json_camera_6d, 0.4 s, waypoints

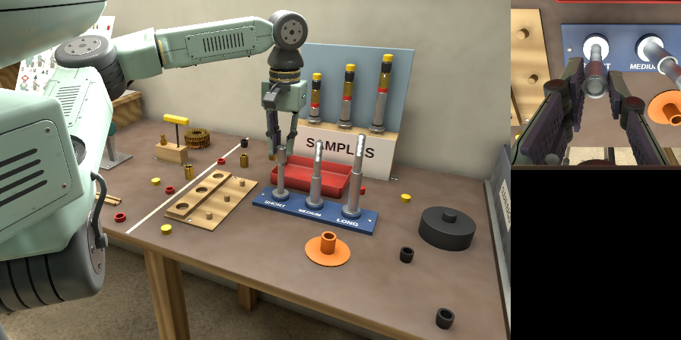R 60 -53 808, 0 88 47, 90 20 -38, 22. Base. Camera 1236, -1 -88 -47
{"arm": {"position": [0.060, -0.053, 0.808], "rotation": [0.433, -0.421, 0.797, 0.901, 0.200, -0.384], "gripper": 0.022}, "base": [0.000, 0.000, 0.000]}

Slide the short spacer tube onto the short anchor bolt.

{"arm": {"position": [0.061, 0.014, 0.843], "rotation": [0.433, -0.421, 0.797, 0.901, 0.199, -0.385], "gripper": 0.000}, "base": [0.000, 0.000, 0.000]}
